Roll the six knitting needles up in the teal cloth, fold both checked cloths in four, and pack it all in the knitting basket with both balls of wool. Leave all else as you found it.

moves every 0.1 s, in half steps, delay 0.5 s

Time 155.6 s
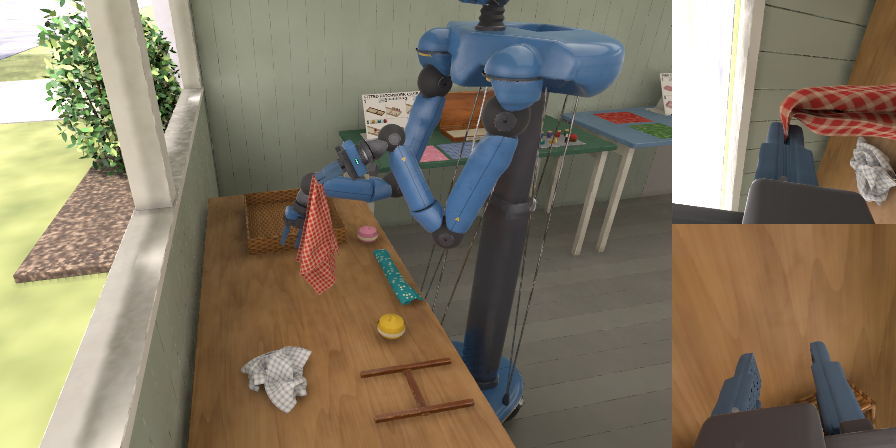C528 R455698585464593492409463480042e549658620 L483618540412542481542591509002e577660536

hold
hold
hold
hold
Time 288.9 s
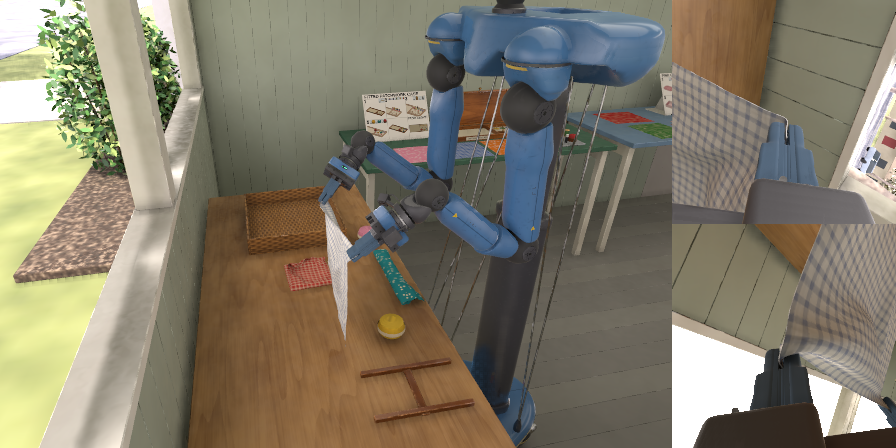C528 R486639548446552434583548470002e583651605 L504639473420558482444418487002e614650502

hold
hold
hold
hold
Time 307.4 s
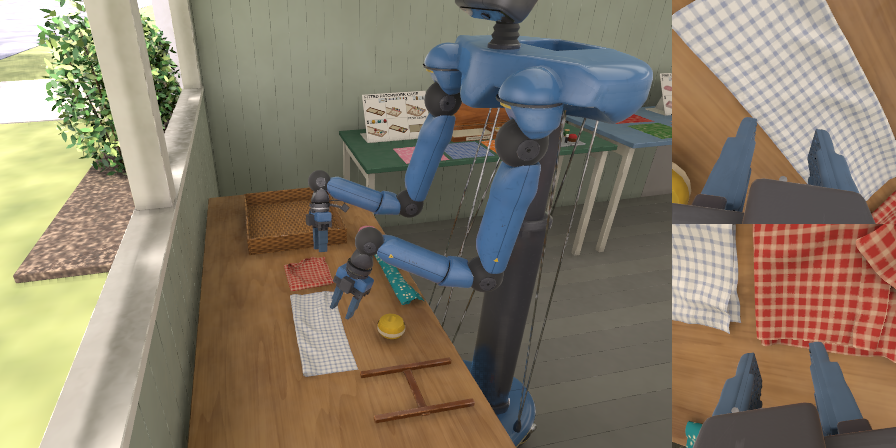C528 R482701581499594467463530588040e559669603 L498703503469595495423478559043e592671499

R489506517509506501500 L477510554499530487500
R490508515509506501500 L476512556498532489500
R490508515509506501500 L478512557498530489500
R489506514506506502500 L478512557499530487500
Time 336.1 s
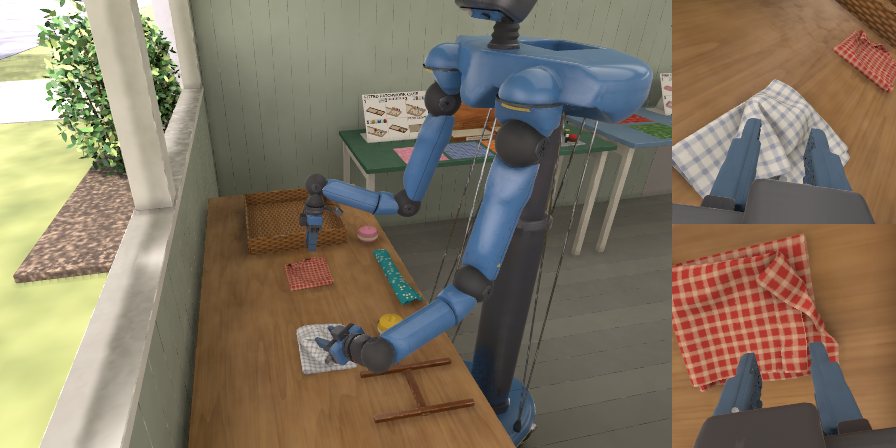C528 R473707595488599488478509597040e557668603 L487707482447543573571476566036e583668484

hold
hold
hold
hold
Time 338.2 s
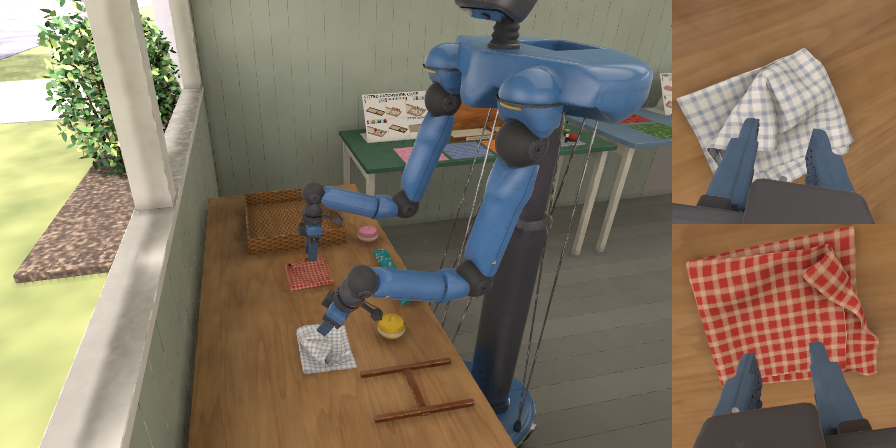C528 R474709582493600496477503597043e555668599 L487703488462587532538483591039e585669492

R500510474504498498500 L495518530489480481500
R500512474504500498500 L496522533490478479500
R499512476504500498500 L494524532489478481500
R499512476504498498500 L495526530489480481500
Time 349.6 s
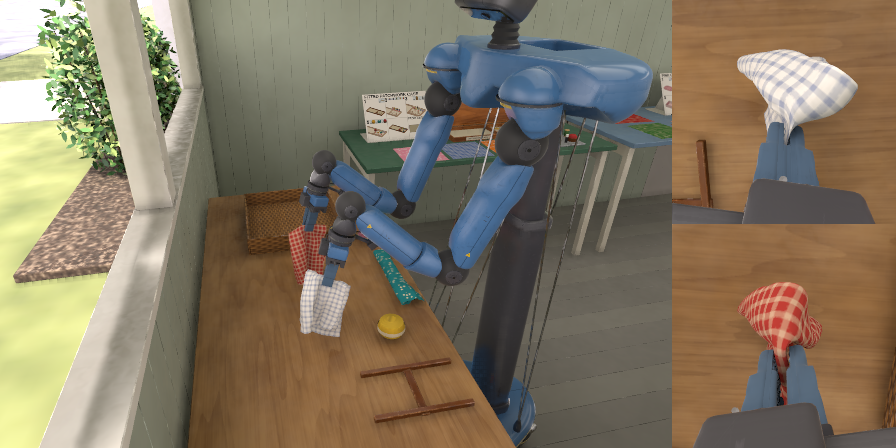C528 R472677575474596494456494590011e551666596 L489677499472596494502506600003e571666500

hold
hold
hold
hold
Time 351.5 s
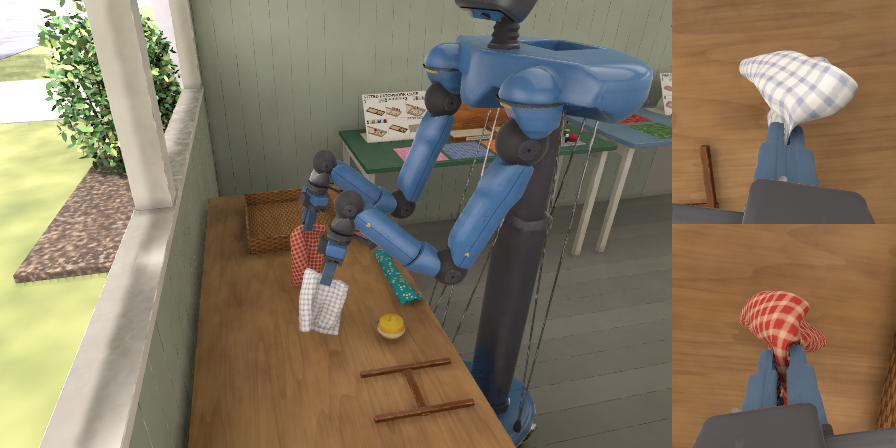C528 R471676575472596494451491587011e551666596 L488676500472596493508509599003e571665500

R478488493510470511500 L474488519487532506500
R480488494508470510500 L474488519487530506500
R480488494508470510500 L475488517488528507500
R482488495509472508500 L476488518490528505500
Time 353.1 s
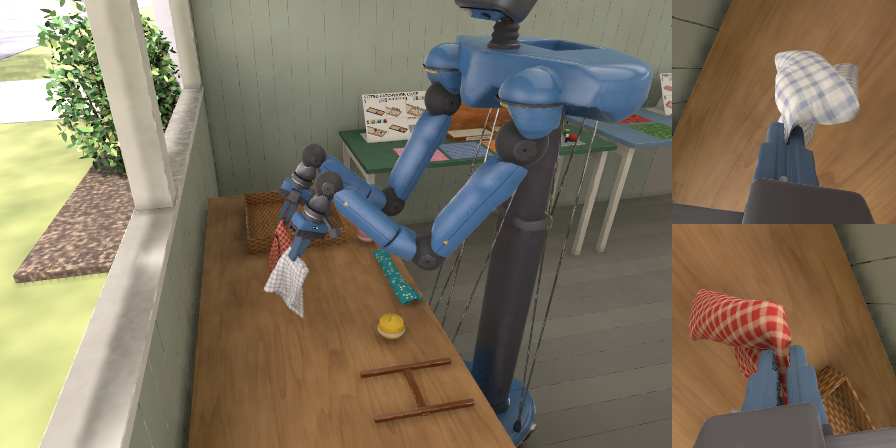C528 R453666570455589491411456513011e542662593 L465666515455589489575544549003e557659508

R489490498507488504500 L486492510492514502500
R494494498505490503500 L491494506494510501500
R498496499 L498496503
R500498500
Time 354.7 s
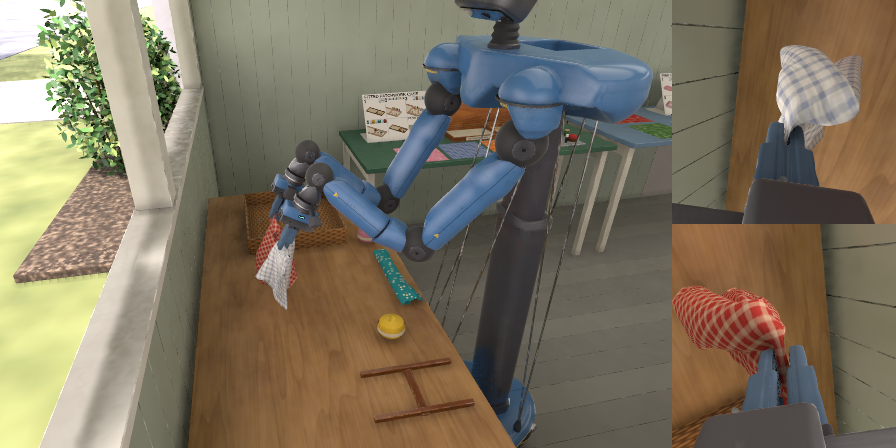C528 R447662568451587489416450481011e537659592 L457662521451587490585550518003e551654511

hold
hold
hold
hold
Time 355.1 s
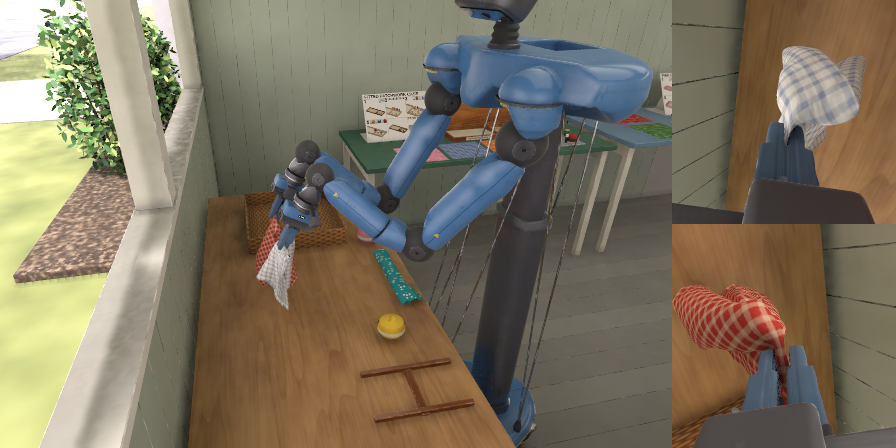C528 R447662568451587489416450481011e537659592 L457662521451587490585550518003e551654511

hold
hold
hold
hold
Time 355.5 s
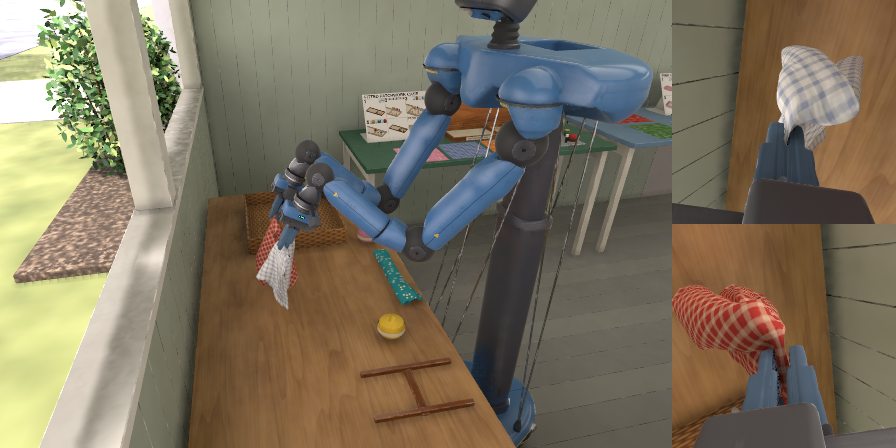C528 R447662568451587489416450481011e537659592 L457662521451587490585550518003e551654511

hold
B500496500
B500490500
B500483500
B500476500
B500470500
B500465500
B500460500
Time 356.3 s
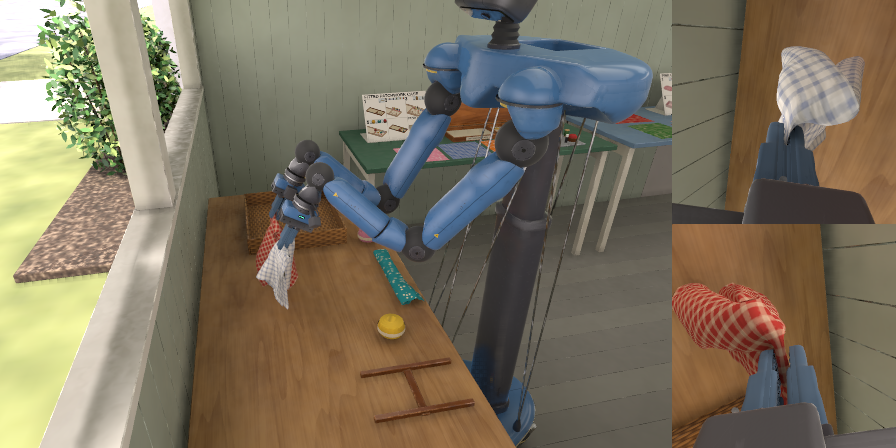C528 R447662569451587489416450481011e537659592 L457662522451587490585550519003e551654512

B500455500
B500451500
B500447500
B500444500
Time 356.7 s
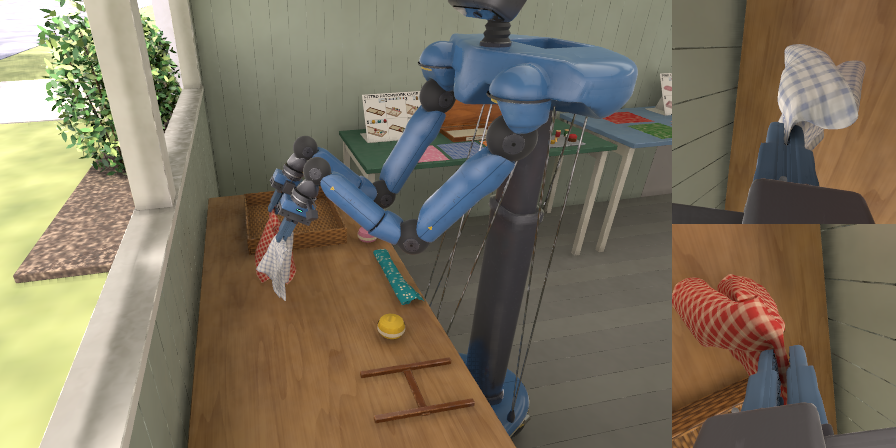C528 R444662581451587489416450481011e535659602 L455662534451587490585550518003e549654522

B501442500
B501441500
B500440500
B500439500
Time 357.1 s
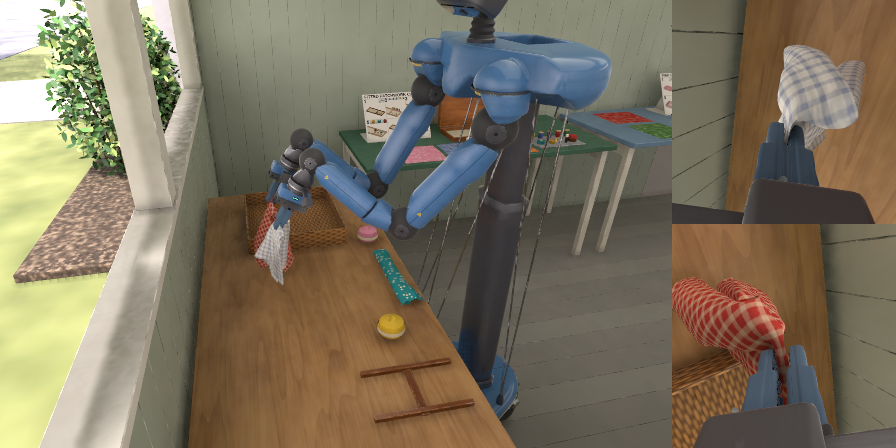C528 R440662601451587489416450481011e531659622 L451662554451587490585550518003e545654541

B500439500
B500440500
B500443500
B500446500
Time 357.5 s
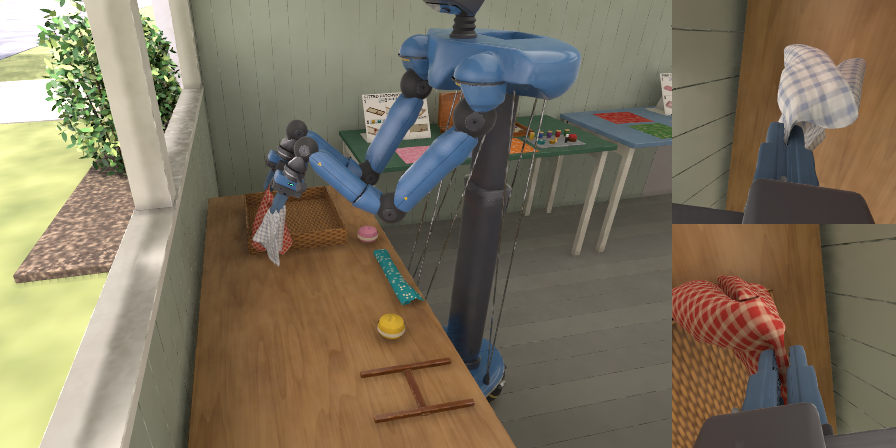C528 R434662627451587489415450481011e525659647 L445662580451587490585550518003e540654566

B500448500
B500452500
B500457500
B500462500
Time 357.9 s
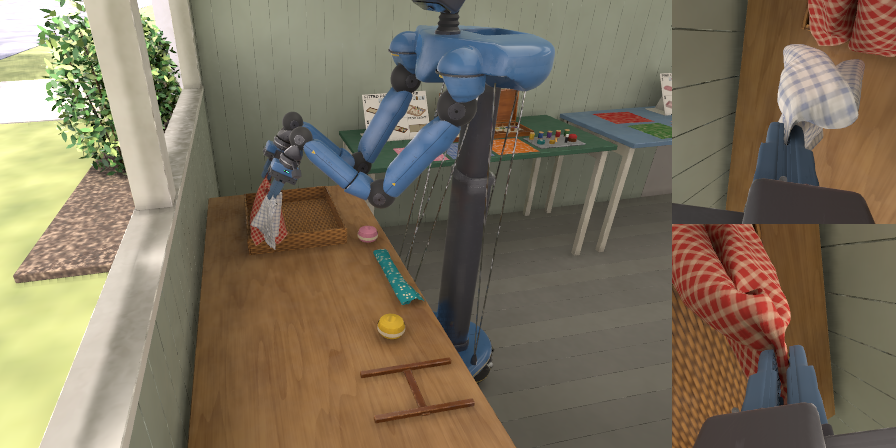C528 R429662653451587489416450481011e520659673 L439662606451587490585550518003e534654593

B500467500
B500473500
B500479500
B500485500
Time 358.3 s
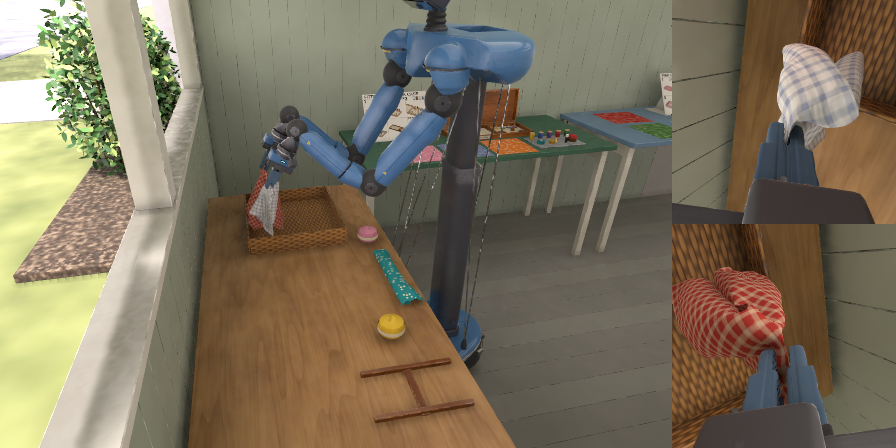C528 R424662675451587489415450481011e515659696 L435662628451587490585550518003e529654615

B500491500
hold
hold
hold
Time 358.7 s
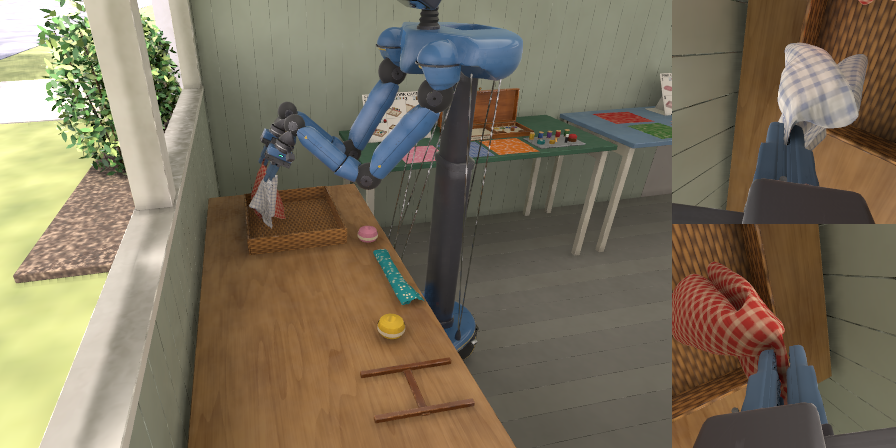C528 R421662689451587489415450481011e512659711 L432662642451587489585550518003e526654630

hold
hold
hold
hold
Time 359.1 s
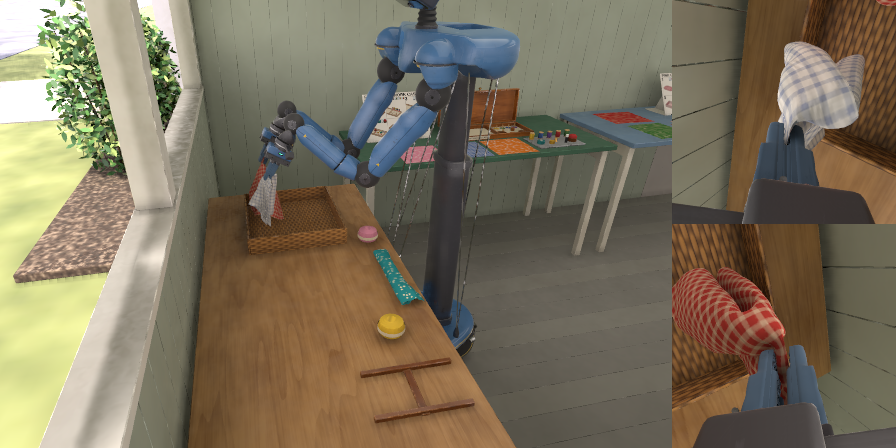C528 R421662692451587489415450481011e511659715 L431662645451587490585550518003e525654635

hold
hold
hold
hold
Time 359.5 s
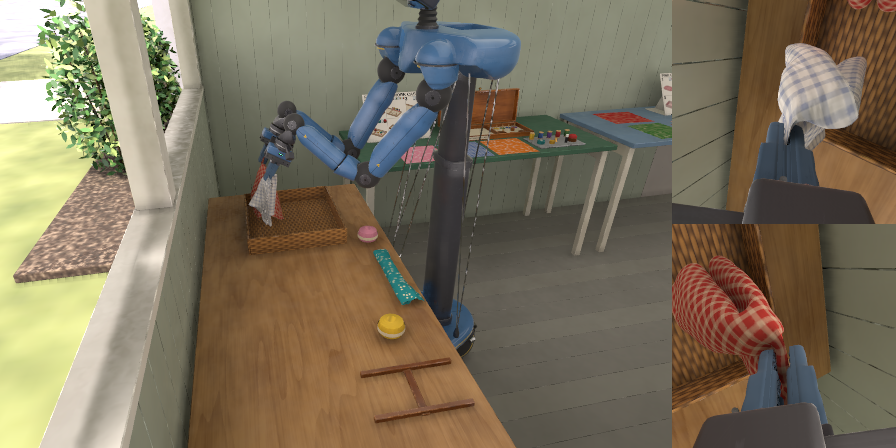C528 R421662691451587489416450481011e511659715 L431662645451587490585550518003e525654634

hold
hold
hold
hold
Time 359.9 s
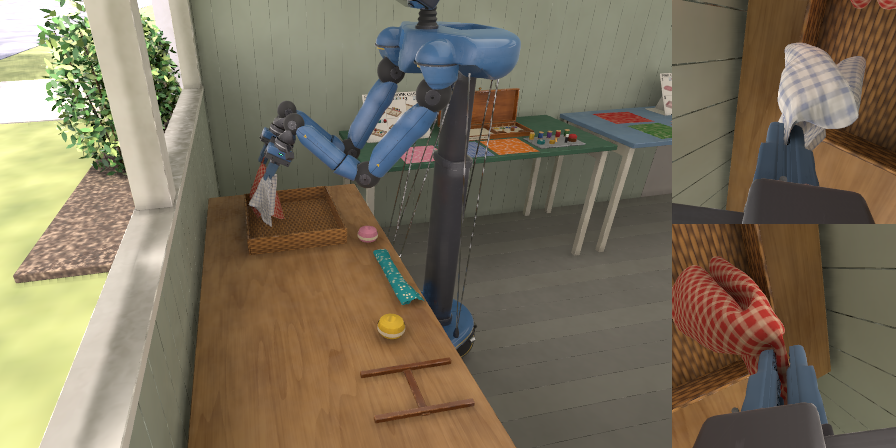C528 R421662692451587489416450481011e511659715 L431662645451587490585550518003e525654634

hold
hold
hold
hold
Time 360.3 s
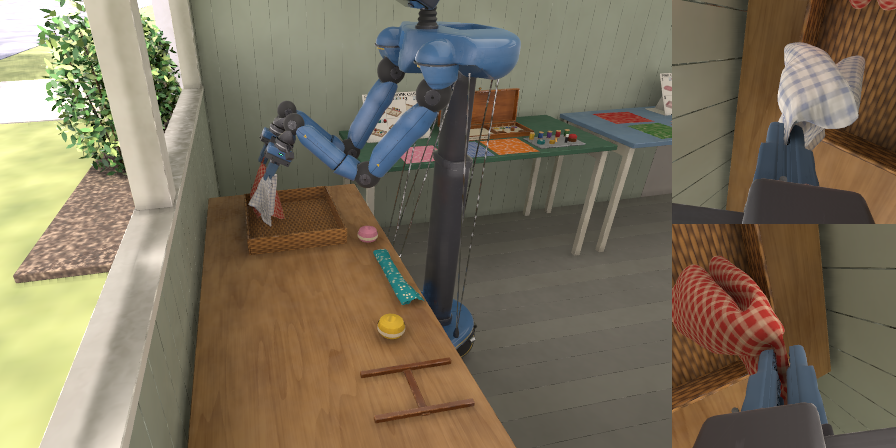C528 R421662692451587489416450481011e511659715 L431662645451587490585550518003e525654634

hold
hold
R498500499 L498500499
R487498499499500502500 L487498499499500502500
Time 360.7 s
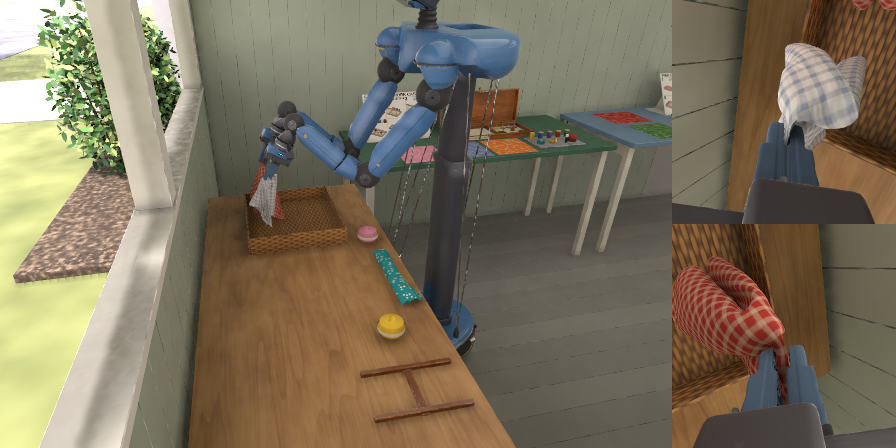C528 R421662692451587489416450481011e511659715 L431662645451587490585550518003e525654634

R472498496500500504500 L472498499500500504500
R458498495498500506500 L456498498498500506500
R448498492498500506500 L444498498498500506500
R442498491498500506500 L438496496497500508500
R440496490499500509500 L438496496499500509500
R442496491499500509500 L442496494499500509500
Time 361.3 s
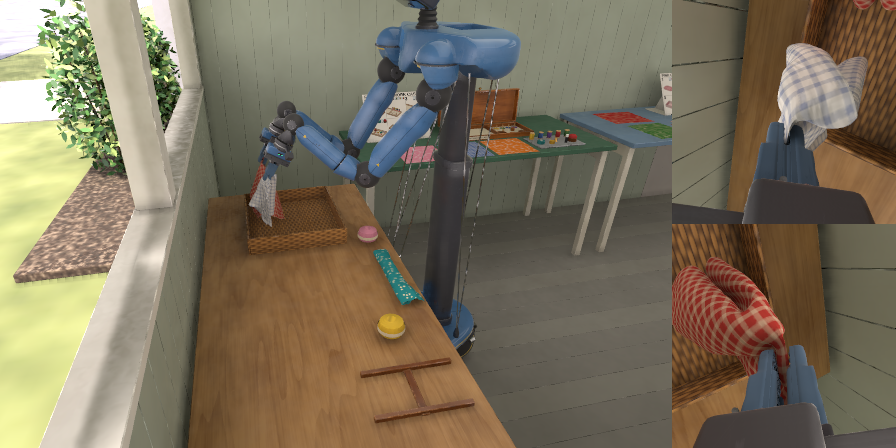C528 R420662691451586489416449481011e510659715 L430662645451586489584550518003e524654634

R444496490497502508500 L445496493499500509500
R447500490497502508500 L446500491499500509500
R449506491499500509500 L447508490497500508500
R449514491500500507500 L448514488497500508500
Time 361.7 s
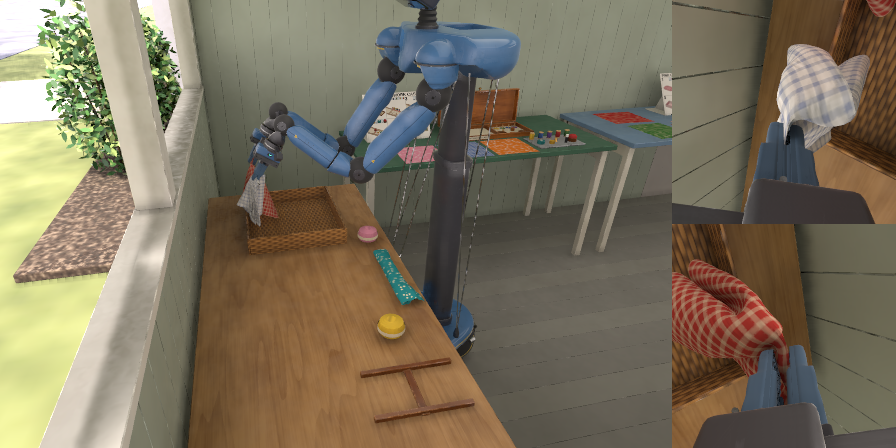C528 R408662690447584488418446482011e505655714 L418662644447584488582554518003e519649635

R452520490498500506500 L452518490500500507500
R462524492498500506500 L462524492500500507500
R474528495498500506500 L474528495498500506500
R488530497497500508500 L488530497498502506500
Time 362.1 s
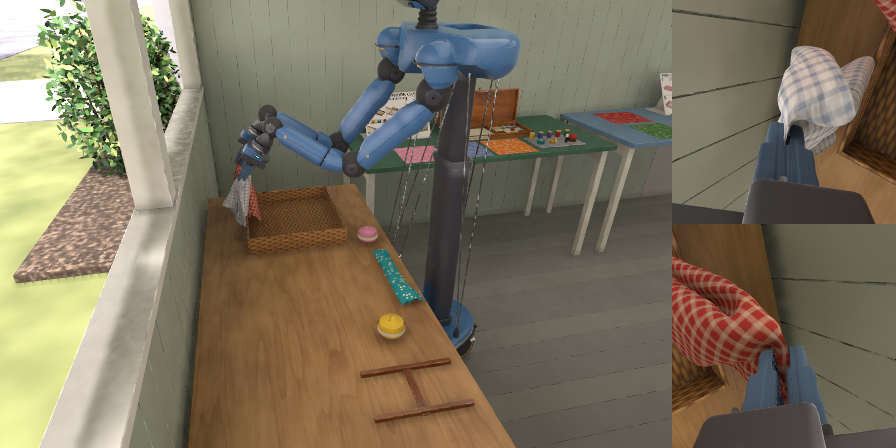C528 R396662687442581487421441483011e498651713 L406662642442581487579559517003e512644635

R498534499497500508500 L498534499498500506500
R502542501498500506500 L502542501498500506500
R500548500498500506500 L500548500498500506500
R498546499500500507500 L498548499500500507500
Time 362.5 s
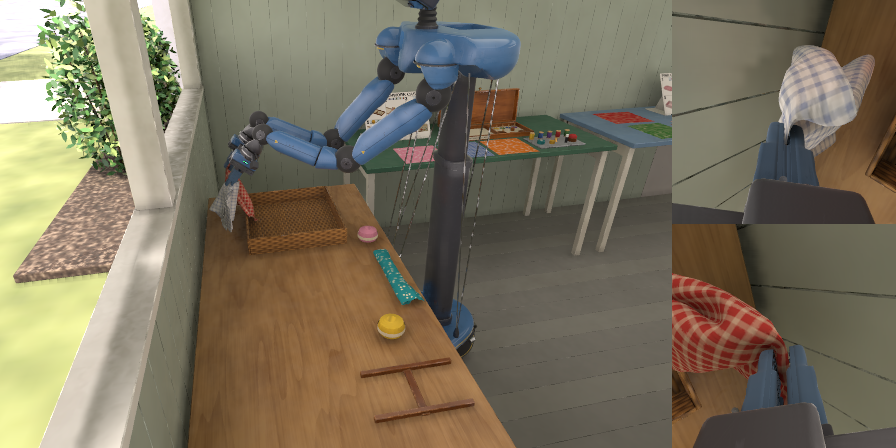C528 R385666685439578487424438483011e494647712 L395666640439578486576563517003e508639634

R500546500500500507500 L500544500500500507500
R506540502498500506500 L506540502498500506500
R512534503498500506500 L512534503497500508500
R521528504498500506500 L523530505497500508500
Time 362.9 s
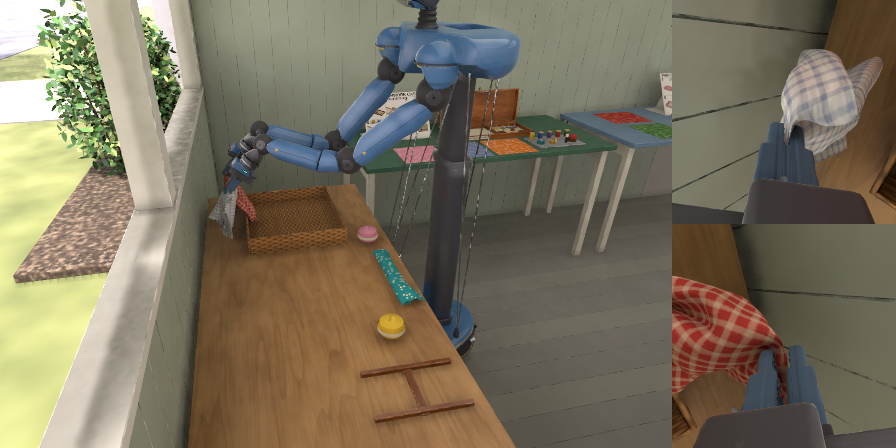C528 R383674685435575485427434484011e497649712 L393674639435575486573566516003e509640634

R530528505498500506500 L531528508498500506500
R533526507498500506500 L533526507498500506500
R533524507498500506500 L533524507498500506500
R536524507498500506500 L536524507500500504500
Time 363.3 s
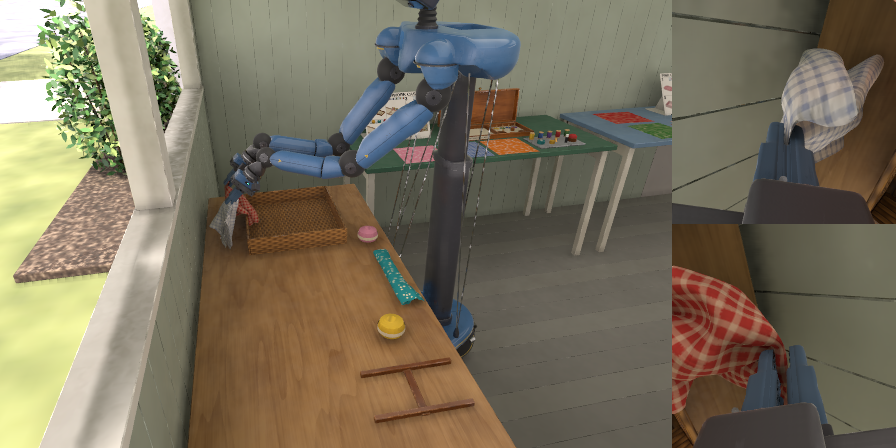C528 R383685685432571485430430485011e501653713 L393685639432572485570570516003e512644634

R541522507 L541522507500500504500
R542520508501500503500 L542520508
R542518508500500504500 L542518508498500503500
R537514509 L536514507
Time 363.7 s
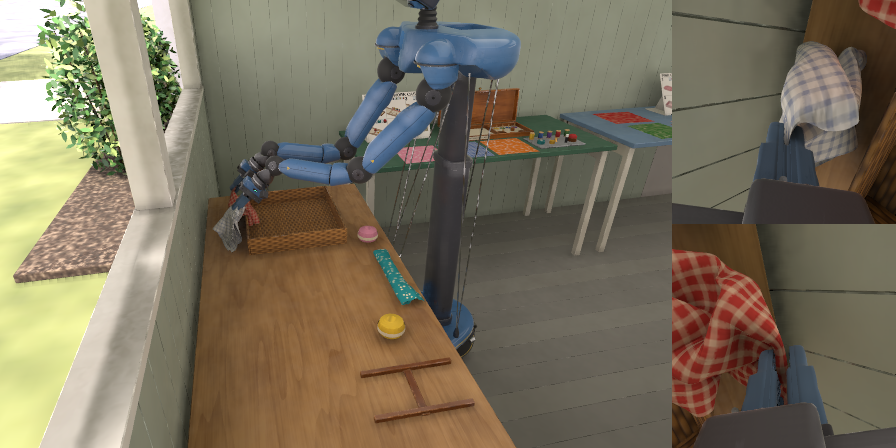C528 R389691686428568484434427485011e508658715 L399691641428568484566574515003e520650634

R527510506499500502500 L527510506501500503500
R512506503 L514506504
hold
hold
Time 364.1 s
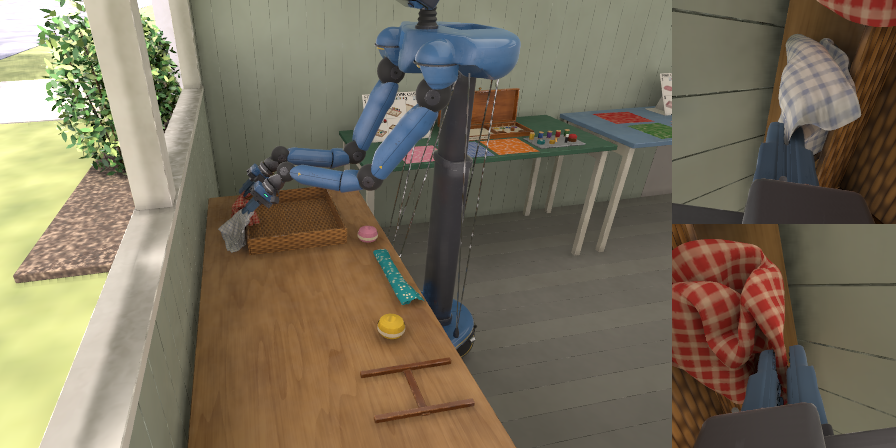C528 R398696688426566484436425486011e518663718 L408696643426565484564576514003e529657633

hold
L500498500
R503498499
hold
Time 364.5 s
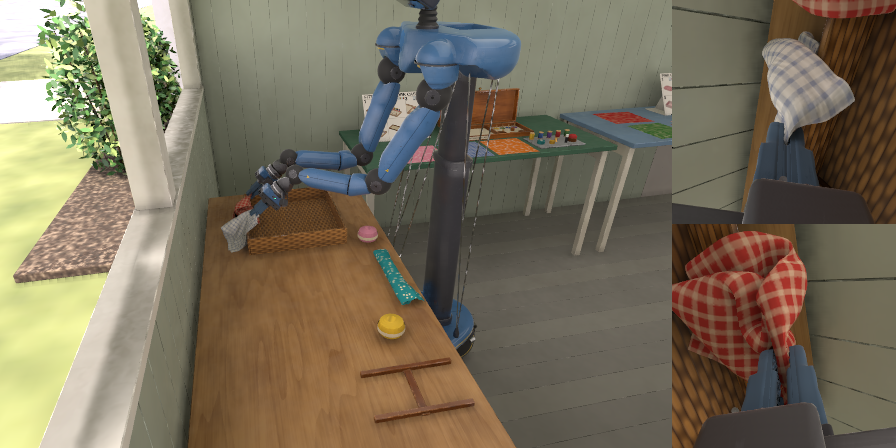C528 R404699689425564483437423486011e525666719 L414699644425564483562577514003e535661633

hold
hold
R500492500501500498500 L508504503
R500484500500500496500 L517508504
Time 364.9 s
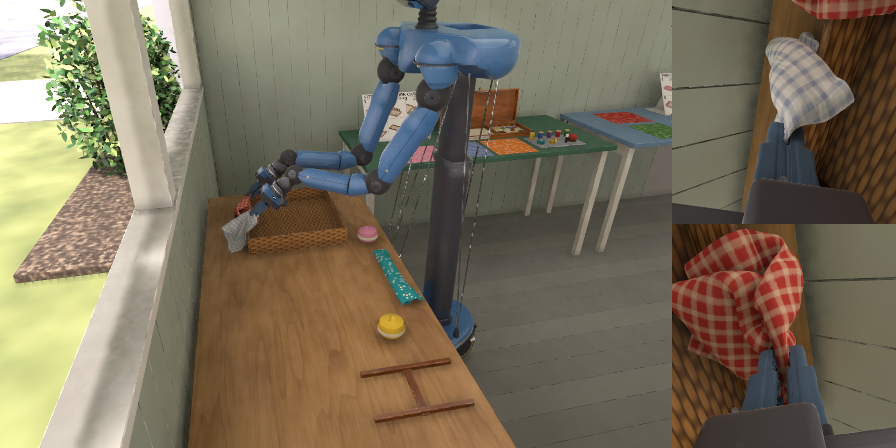C528 R404699689425564483437423486011e525666719 L414699644425564483563577514003e535661633

R500478500502500494500 L526510505
R500474500501500491500 L530512505
R500468500502500489500 L533516507
R500466500502500489500 L536518507
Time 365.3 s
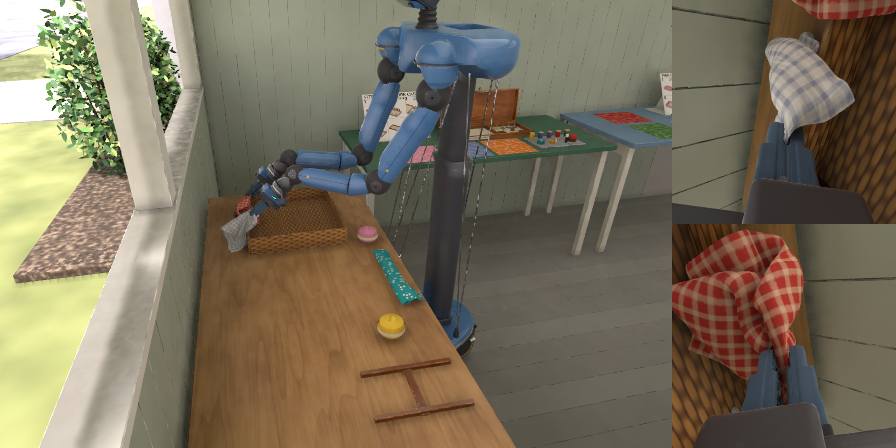C528 R404699689425564483437424486011e525666719 L414699644425564483563577514003e535661633

R500468500502500489500 L536516507
R500470500502500489500 L535516508
R502470501502500489500 L533516507
R504470500502500489500 L533516507499500497500
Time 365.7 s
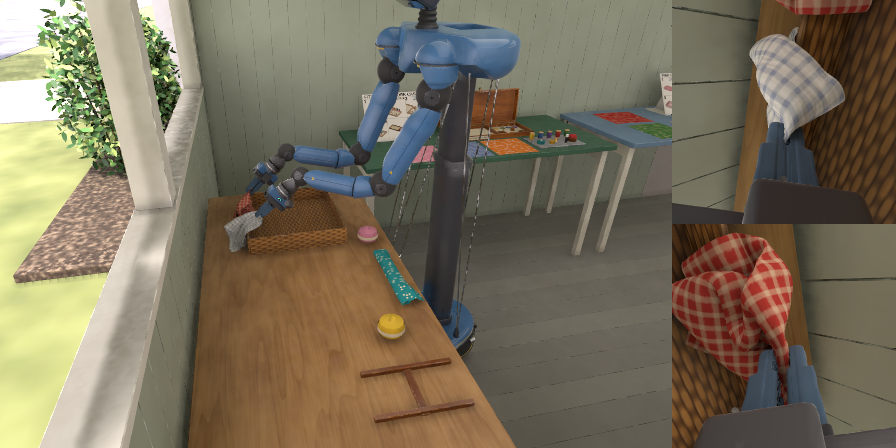C528 R404693689429569484433427486011e523665719 L420701645425564484563577514003e540663632

R504470500503500488500 L532514506
R504472500503500488500 L532516506500500496500
R506472502502500489500 L533516507
R506472502502500489500 L535518508500500496500
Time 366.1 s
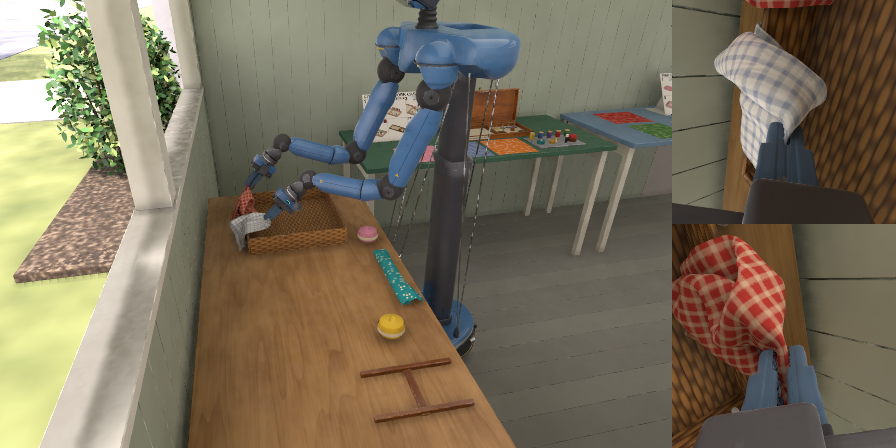C528 R404687689435574485427433484011e518663717 L427705647425564484563577514003e547666631

R506470502503500488500 L533516507500500496500
R508472503503500488500 L533518507502500497500
R511472502503500488500 L536520507502500497500
R511468502503500488500 L540520509500500496500
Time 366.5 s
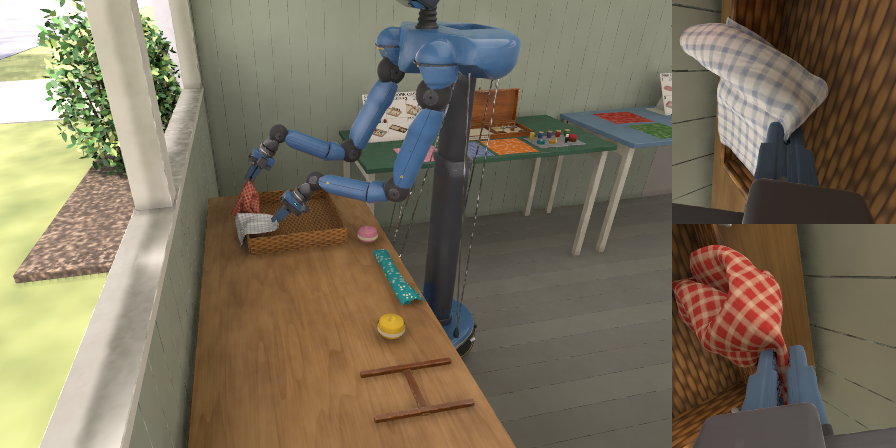C528 R405680689442580487422440483011e513660716 L434709648427566484564575514003e552667630

R512468503504500486500 L541520510
R512470503503500485500 L541520507499500497500
R511476502502500489500 L533516507501502498500
R509482501503500492500 L526514505501502498500
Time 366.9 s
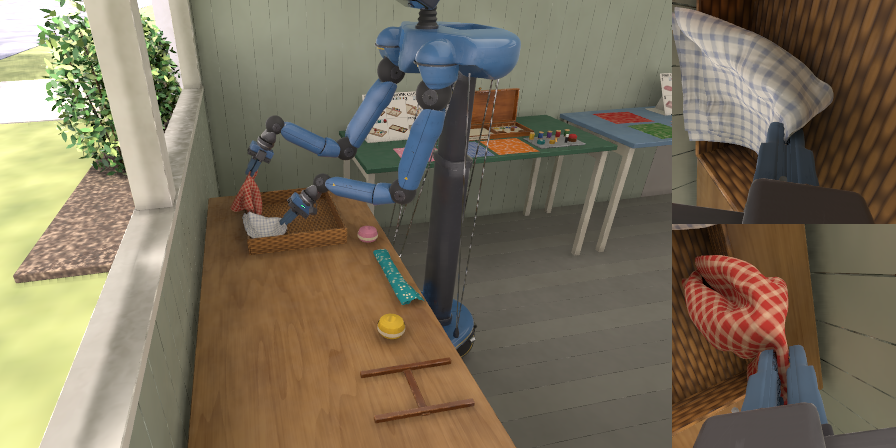C528 R407674690449585488417448482011e508657715 L442713650429568484567573515003e557669629

R506490502 L512508503501500498500
R502496501
hold
hold
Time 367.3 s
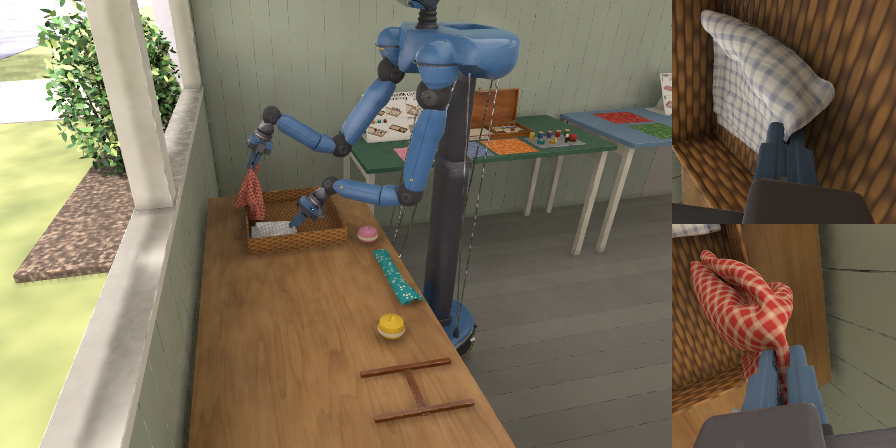C528 R409667690458590490412457481011e502654713 L451718652430570484568571515003e564670628

hold
hold
hold
hold
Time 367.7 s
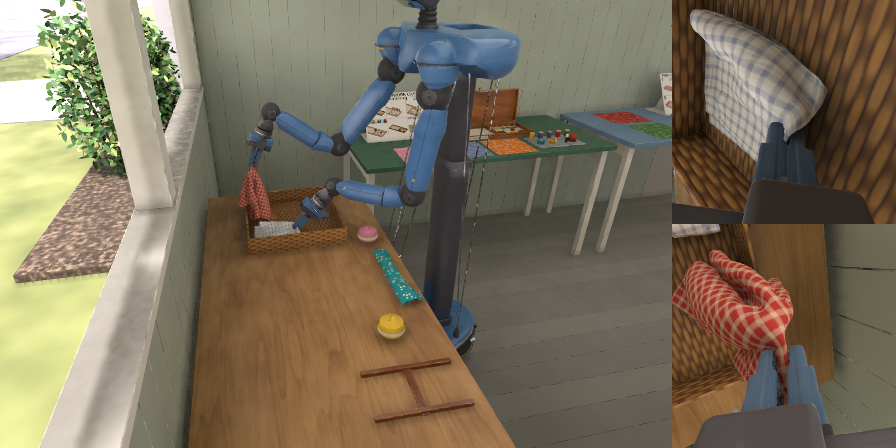C528 R410666690460591491411459480011e500652713 L453719653431571485569571515003e566670627

hold
hold
hold
hold
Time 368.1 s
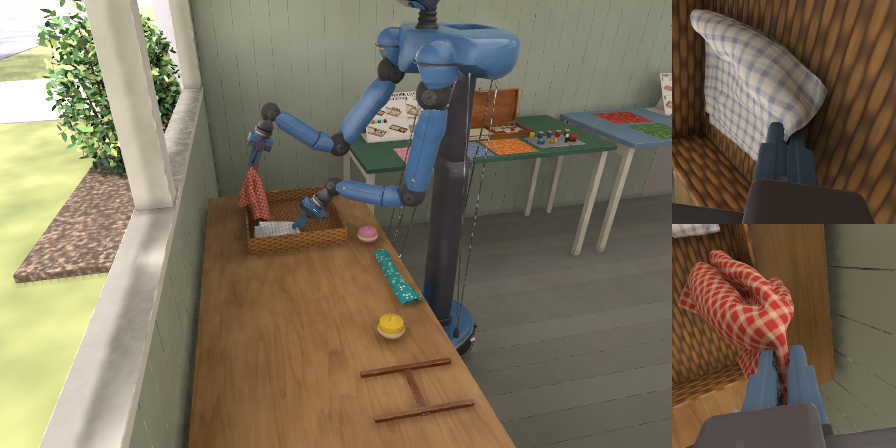C528 R410666690460591491411459480011e500652713 L453719653431571485569571515003e566670627

hold
hold
L500498500500500500523
hold
hold
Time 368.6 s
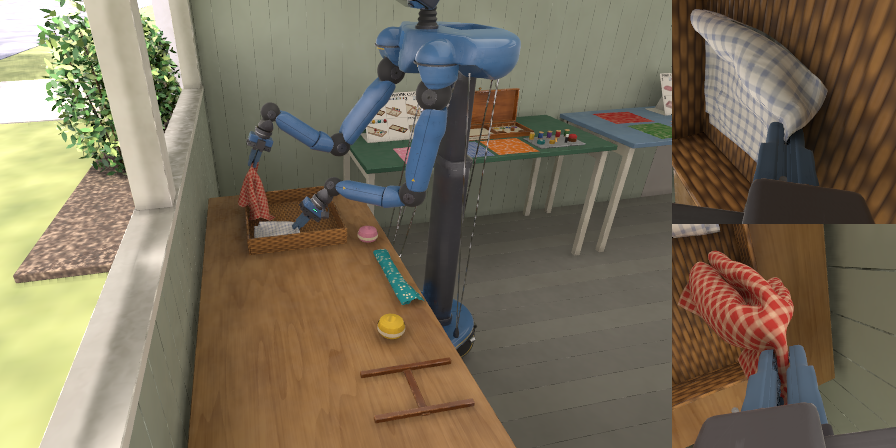C528 R410666690460591491411459480011e500652713 L453719653431571485569571515003e566670627

hold
hold
hold
hold
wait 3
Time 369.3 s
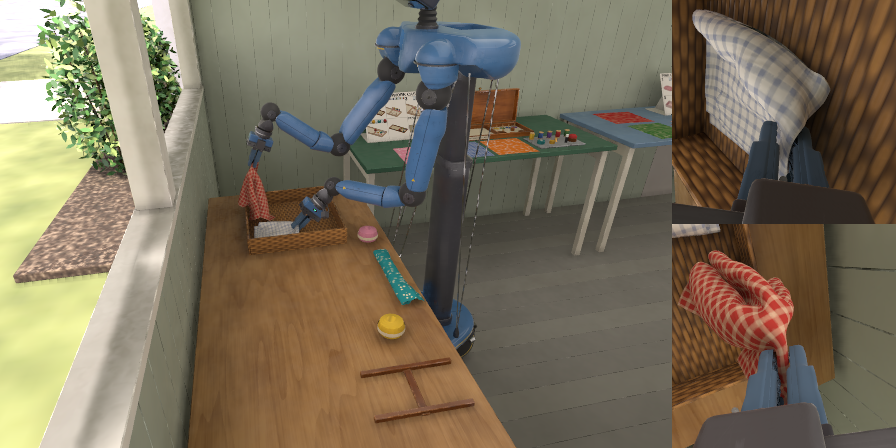C528 R410666690460591491411459480011e500652713 L453719653431571485569571515020e566670627

L502500501
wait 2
L512492503499500497500
L525482506500500496500
L527476506502500494500
L524472504503500492503
L515466503507500493500
L506462502512500493506
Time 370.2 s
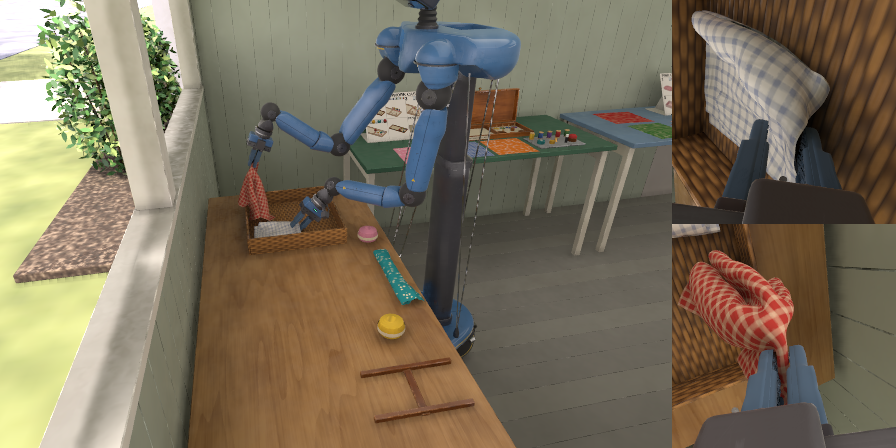C528 R410666690460591491411459480011e500652713 L454719653431571485569571515026e566670627

L502460501514500493500
L502460501516500494506
L502466501513502494500
L503474499510502495500
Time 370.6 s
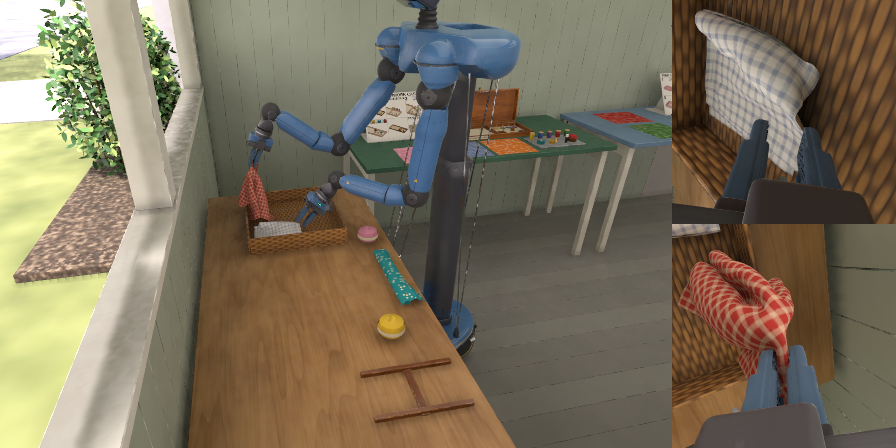C528 R410666690460591491411459480011e500652713 L459713654435575487573567516026e569671626

L502484501
L500496500501500498500
hold
hold
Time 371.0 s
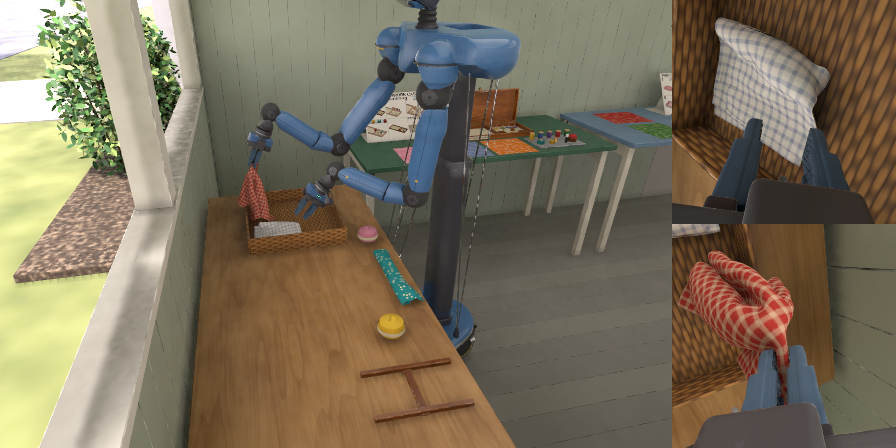C528 R410666690460591491411459480011e500652713 L460704654438579495576561523034e569671625

L493486500506500499503
L486470500513500499505
L476458501517500499500
L470450502523502498507
